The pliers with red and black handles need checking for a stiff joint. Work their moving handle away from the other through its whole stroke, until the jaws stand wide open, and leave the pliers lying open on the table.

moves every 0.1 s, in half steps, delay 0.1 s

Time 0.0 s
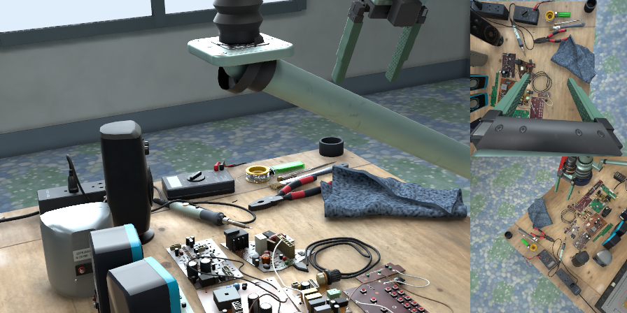C521 R542571495476592530592511538080

hold
R497510512503502501500
R492526530503504503460
R489544547507506506460
R485556562510506507460
R484564569510506507460
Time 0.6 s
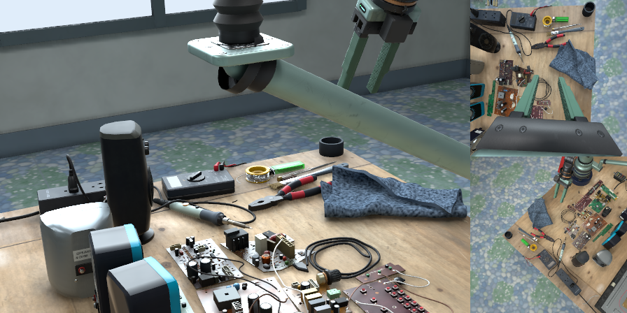C521 R539580505474590535593512535011

R484566569512506508500
R483566567512506508500
R483568567512504508500
R484570565512504508500
R483570563512504508500
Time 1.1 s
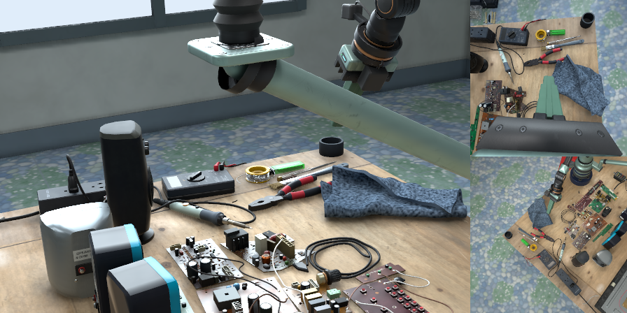C521 R534599524471584545593515532000

R481574559512504508500
R482576557512502508500
R483570550511502506500
R485562540510502507500
R488550527509500505500
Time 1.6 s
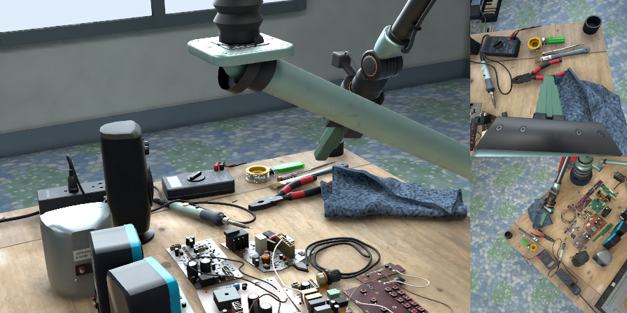C521 R529619537467578554593518532000

R491538519506500504500
R494522511
hold
R500502500
hold
hold
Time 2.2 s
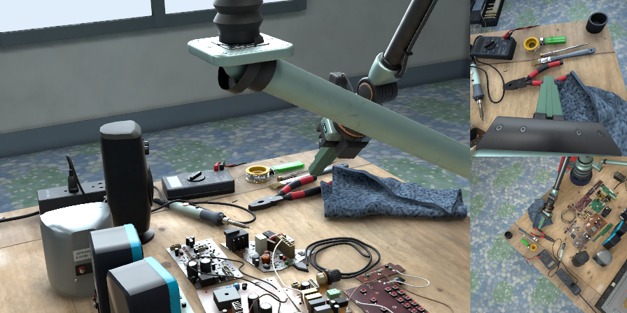C521 R528625540466575556593518532000

R494506505
R484514514500498500500
R482522517
R482526519503498501500
R485526516
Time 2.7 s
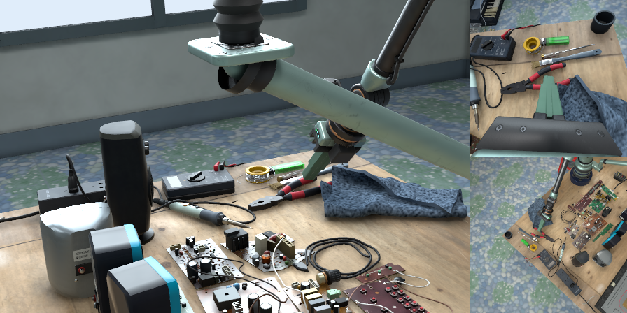C521 R525628543465575556593518533000

R490524511
R494518507
R498514505
R502508499
R509502491
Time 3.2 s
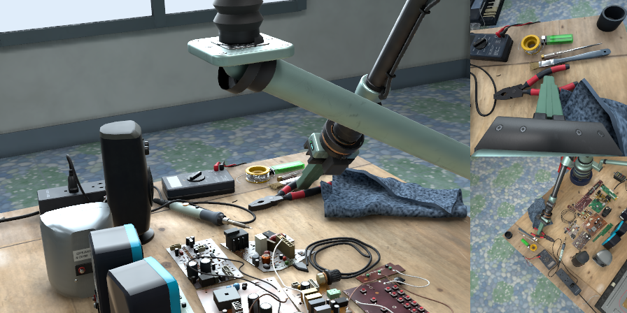C521 R523634546465575556592518534000

R512500483497500499500
R513500481
R512502479497500499500
R511502477497500499500
R511500475497500499500
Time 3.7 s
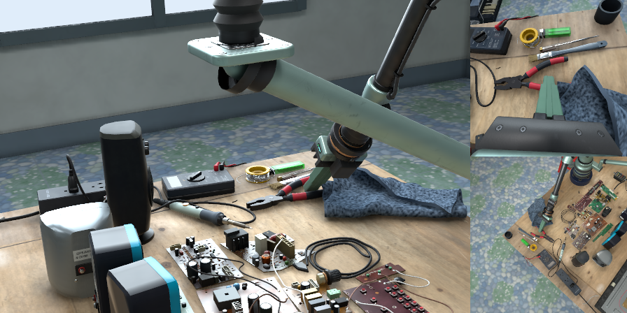C521 R526634541466576555593518533000

R509500476
R506502475497498499500
R504502476
R503500479499498498500
R501500482499498498500
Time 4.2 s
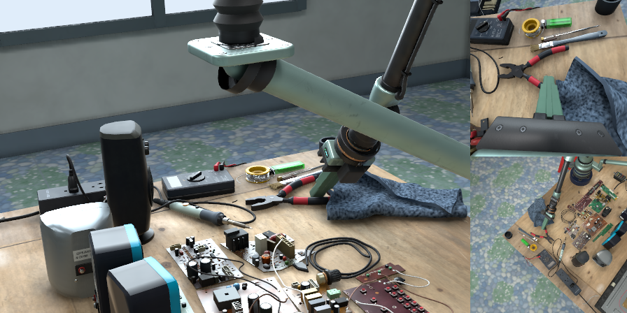C521 R528634534466577554592518534000

R499502487
R499502494
hold
R499502498499500498500
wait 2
R500490500
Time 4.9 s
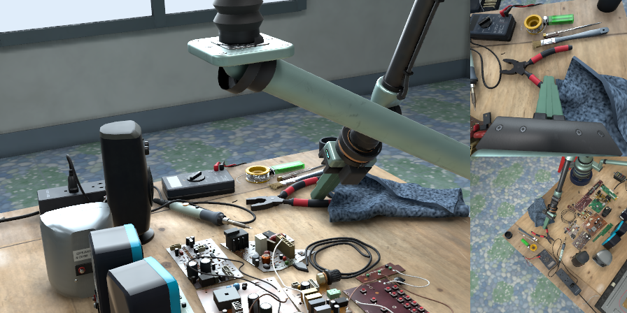C521 R528634532465577553592517535000

R500470504
R502442504
R505418497500502500540
R511408486498500501540
R517408470497500499540
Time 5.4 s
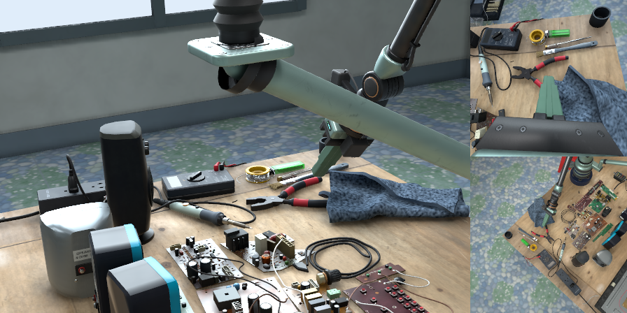C521 R529619532466578553592517534000

R519422465497500497540
R518440467497498497540
R511464477499498498534
R504486489500500500500
hold
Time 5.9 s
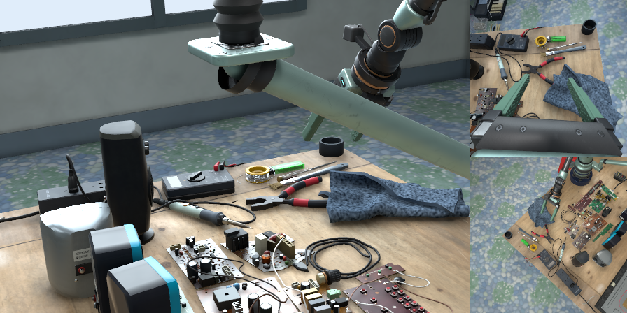C521 R533603524466579551592517535080

hold
hold
hold
hold
hold
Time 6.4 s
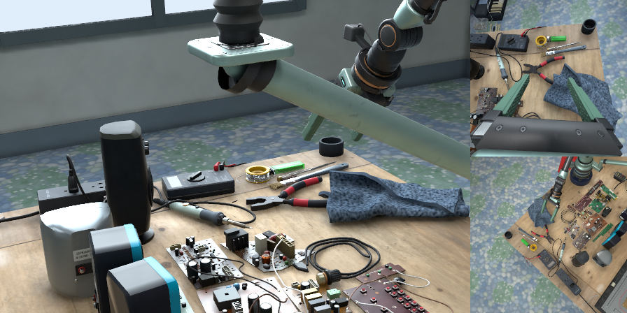C521 R533603524467579551592517534080

hold
hold
hold
hold
hold
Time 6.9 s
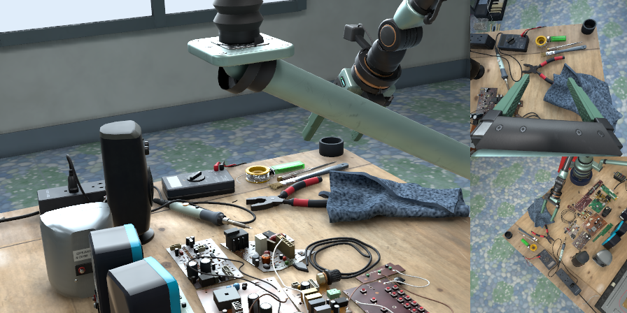C521 R533603524467579551592517534080

done
